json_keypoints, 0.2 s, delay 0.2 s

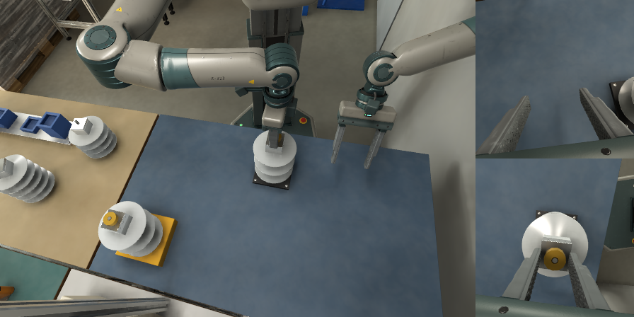R 506 -51 233, 0 0 -100, -96 29 0, 44. L 572 159 180, 48 -13 -87, -25 -97 0, 80. Camera 909 -105 875, -47 -8 -88, 2 100 -10
{"right": {"points": [506.2, -50.7, 352.6, 536.7, -59.9, 232.6, 475.4, -41.6, 232.7]}, "left": {"points": [514.0, 174.6, 283.7, 559.4, 110.8, 180.0, 584.9, 207.3, 179.8]}}

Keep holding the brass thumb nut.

{"right": {"points": [505.6, -51.2, 352.7, 516.2, -56.0, 232.7, 494.4, -46.3, 232.8]}, "left": {"points": [514.1, 174.6, 283.7, 559.4, 110.8, 180.0, 584.8, 207.3, 179.7]}}
